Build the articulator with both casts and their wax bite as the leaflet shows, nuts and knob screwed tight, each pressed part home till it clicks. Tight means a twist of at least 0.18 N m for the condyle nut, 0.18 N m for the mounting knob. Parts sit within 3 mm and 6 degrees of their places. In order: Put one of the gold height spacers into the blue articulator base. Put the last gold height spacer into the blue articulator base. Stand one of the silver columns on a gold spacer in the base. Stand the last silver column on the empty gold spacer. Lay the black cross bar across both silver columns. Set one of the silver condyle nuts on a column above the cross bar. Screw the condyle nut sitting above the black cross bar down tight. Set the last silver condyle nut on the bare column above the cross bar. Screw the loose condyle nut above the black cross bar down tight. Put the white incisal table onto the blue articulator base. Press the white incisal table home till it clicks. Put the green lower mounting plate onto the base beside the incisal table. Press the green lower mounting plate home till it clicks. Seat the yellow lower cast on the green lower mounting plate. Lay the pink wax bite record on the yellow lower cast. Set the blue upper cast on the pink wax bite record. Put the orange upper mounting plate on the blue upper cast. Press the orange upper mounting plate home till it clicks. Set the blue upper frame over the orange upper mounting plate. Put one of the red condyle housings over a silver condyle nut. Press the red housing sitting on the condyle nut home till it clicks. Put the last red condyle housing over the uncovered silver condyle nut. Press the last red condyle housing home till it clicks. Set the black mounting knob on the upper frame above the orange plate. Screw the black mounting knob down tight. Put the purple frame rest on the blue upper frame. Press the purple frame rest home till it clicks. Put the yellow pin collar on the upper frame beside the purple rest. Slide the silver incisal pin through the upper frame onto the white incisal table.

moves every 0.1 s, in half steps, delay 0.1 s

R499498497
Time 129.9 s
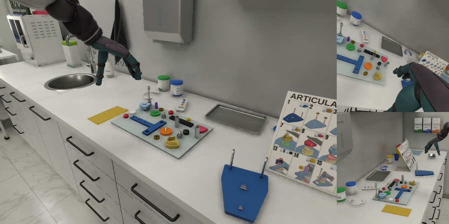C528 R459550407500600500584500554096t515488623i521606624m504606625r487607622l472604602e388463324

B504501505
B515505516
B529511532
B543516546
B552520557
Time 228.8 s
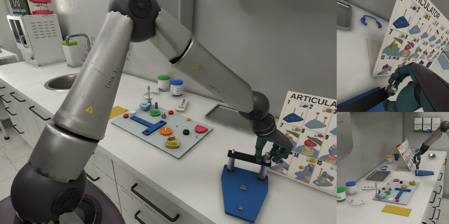C528 R577608381498600499594503534035t515521625i524572626m506572625r490540565l478539559e485502359

R503488500504382496500
R503490500504370496500t500502500i500498500m500499500
R504494499506362498500t500506500i500494500m500495500
R503498497504356499500e595572453
R502500496504354499500t499506500i500494500m500495500
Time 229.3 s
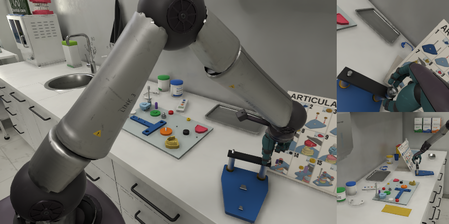C528 R578608382500600499533501594029t516525625i524568626m506570625r490540566l479539560e505506334

R500500494503354500500t499501500m500495500
R500498494503380500500t500505498i500498499m500499499
R500498494503422500500t501510497i499497499m500498499r500501498l500500498
R498496494503490500500t500504499i500501500m500499500r500501500l501500500
R499496496503556500500t499504499i500498500
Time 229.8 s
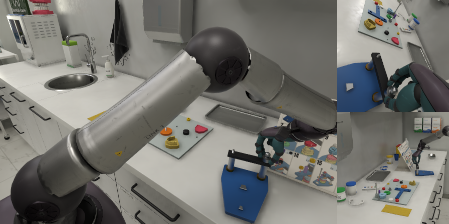C528 R578608381500600500456500590021t516529624i523564625m506565624r490540565l479539559e517519333

R497496497500608500500t499508498i500495499m500496499r500500499l500500499e437422495
R497496497500634500500t501512497i499492498m500494498r500500497l500500497
R499494499500646500500i499493498
R499494499500648500500t502510498i499495499r500500497l501501497
R499494499500640497500t503512497i499494498r500500497
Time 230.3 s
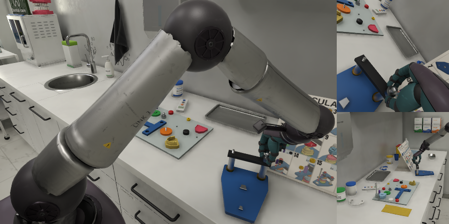C528 R578608381500600500516500599019t514529624i524562625m506564625r490541563l479539557e507507333

R499494499499626499500l500501498
R497494500500608497500t503511497r500500497l500500498
R497494500500592497500t503509498i499495499m500496499l500500498
R499494501500580497500t503508498r500501497l500501498
R499494501499572499500l500501498
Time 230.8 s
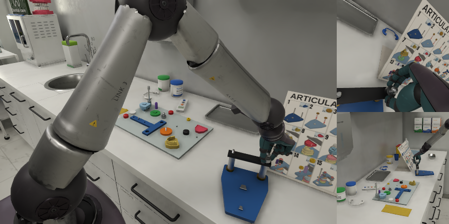C528 R578608381499600500587500550019t515530624i525563626m506564625r491541559l479540553e489499350

R499494501499568499500t502506499i498495499m500497499r499501498e417550651
R499494501499568499500t501504500i498496499m500498499r499501499
R499494501499568499500t501502500i499497499r499501501l500500501
R499494501499570499500m500499499r500500502l500499502
R499496501499580499500t501501499i499497499r500500503l500499503
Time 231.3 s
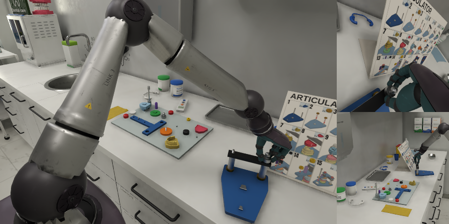C528 R578608381499600500600501506020t516529625i524564626m506565625r490542557l478541552e474511378

R497496500499592499500r500499503l501499503
R497496500499608499500i499498499r500499503
R497496497499626499500t500505499i499495498m500496498
R499498499499640499500t500509498i499492498m500493498r500501499l500500499
R499498499497648500500t500510497i498491497m500492497r500501497l500500498
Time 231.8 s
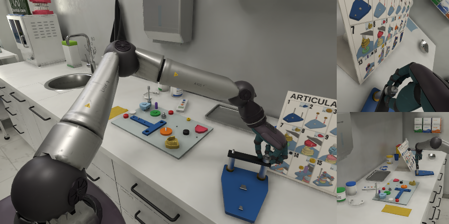C528 R578608382499600501587501451020t516530624i524565626m506566625r490541561l479540555e467535396

R497498497496624498500e582594499
R497498497497582500500i498491497r500501497l500501498
Rt502510498l500501498
Rt501508498i499493498m500494498r500501498
Rt501509498i499492498r500501498l500501499
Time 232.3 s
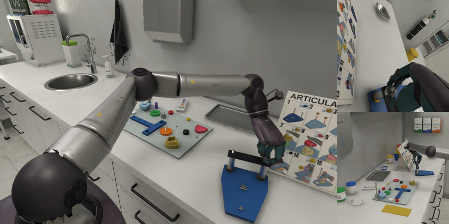C528 R578608382500600499532499405018t516530624i524563625m506564625r490542557l478541552e478553398

Rt500510498l500501499
R496498498
Rt500504499i499496499m500497499
R496496498t500499500i499500500m500501500r500500501l500499501
R496496498500472500500t500497500i500502500m500502500
R499494499501430501500t500495500i500504500m500504500
R499494499501392501500t499493500i500507499m500507500r500498502l501499502e422432508
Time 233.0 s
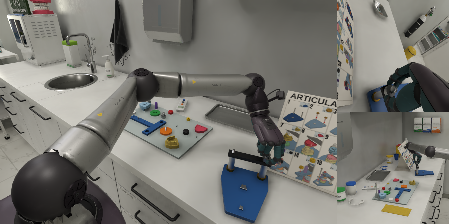C528 R578608382500600499536499407022t517528624i525566626m506566625r490543557l478541552e475551398

R499492496500368500500i499507499m500507500r500498504l501499504
R498494494500362497500i499504500m500504500r500499503l501499503
R496494493500362497500i499501500m501500500r500499506
R496496493500366497500t499499500i500499500l500500502
R498496494500374497500i500499500r500499505
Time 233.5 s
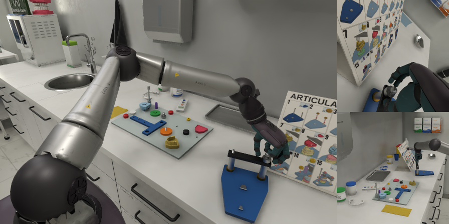C528 R578607382498600500590502457035t516522624i524573625m506573625r490541561l478540555e467532394

R499494496500382497500r500500502
R500490500502390496500l500500502e602374295
R501488501503394495500e601414301
R501488501503392495500
R501488501503386495500l501500501
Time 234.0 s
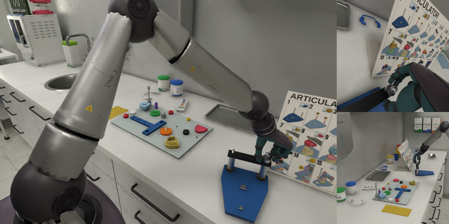C528 R577608381498600499592502539035t515522624i524572625m507572625r490540566l478540558e488500354

R501490501504378496500
R501492501504368496500t500501500i500499500m500499500l501499501
R501496499504360499500t500505500i500495500m500495500
R500500497504356499500e595572456
R499502496503354500500t500504500i500495500m500495500
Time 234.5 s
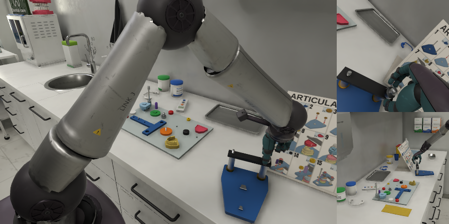C528 R578607382500600499533501595030t515524624i524569625m507569625r490540566l479539559e505506335

R498502494503354500500t500501500i500496500m500496500
R498500494503380500500t500503499i500499499m500499499
Rt500508498i499498499m499498499r500500498l500500498
R498498494501490501500t501512497i499497499m499497498r500500497l500500497
R496498496501556501500l501500497
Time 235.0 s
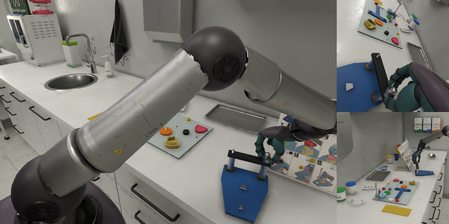C528 R578608381501600500456500590021t516528624i523565625m506565624r490540565l479539558e517519334

R497498497500606500500t500509498i500495499m500495499r500500497l501501497e439424495
R497496497500634500500t501509498r500500497
R497496500500646500500i499495499l500500498
R499496499500650500500t502511498i499495499m500495499r500500497l500500498
R499496499500642500500l500500498
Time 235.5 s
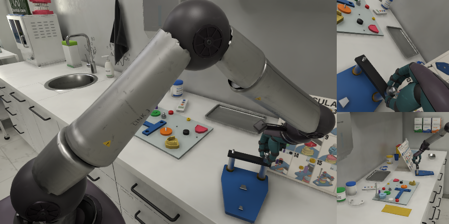C528 R578608381500600500525500597019t514529624i524564625m506563624r491540560l479540555e503504335

R497496500499628499500
R497498500500610497500t502511497i499495499r499501498l500501498e419480598
R497498500500594497500
R497496500500582497500
R499496501499574499500i499494498m500495498r500501499l500501499
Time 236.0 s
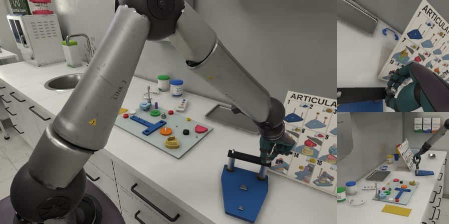C528 R578608381499600500586501550019t514530624i524564625m506564625r490541557l479541552e488500352

R499496501499570499500
R499496501499568499500
R499496501499568499500t503510497r500502499
R499496501499570499500
R499496501499580499500
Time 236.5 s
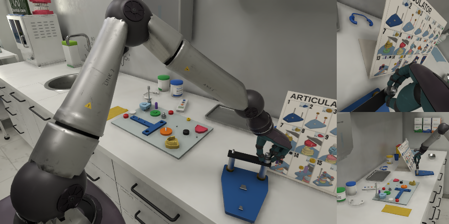C528 R578608381499600500599501510018t515530624i524564625m506564625r490542556l478542551e477508373

R497496500499592499500
R497498500499608499500
R497498500499626499500e491678586
R497498500499640499500
R499498501499648499500
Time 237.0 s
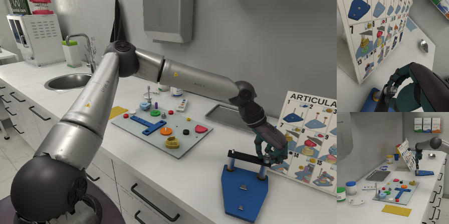C528 R578608381499600500582501443019t516530624i524564625m506564625r490543556l478542551e468542398

R497498500497622500500
R499498499497580500500
hold
R499498499500516500500
hold
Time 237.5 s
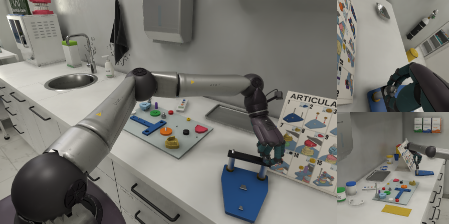C528 R578608382500600499533499406018t516531624i524565625m506564625r490543556l478542551e477552398

hold
hold
Rt500508498i498492498
Rt500504499i499496499m500497499
R499496499500492500500t500499500i500501500m500501500
R499494499501456501500t500498500i500502500m500503500e463482509
